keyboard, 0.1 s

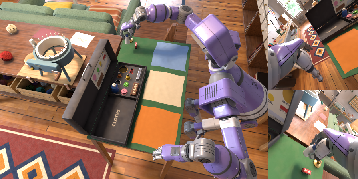R -92 953 1061, 1 100 0, -97 1 23, 27, tips 15 26 124, 24 68 125, 6 67 125, -10 43 56. L 117 888 218, 0 100 0, 98 0 -18, 96, tips 15 12 123, 21 -106 124, 4 -106 125, -13 -107 122. Base. Camera 1096, -4 84 54, 100 4 0

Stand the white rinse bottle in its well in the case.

R> a1 s20 x15
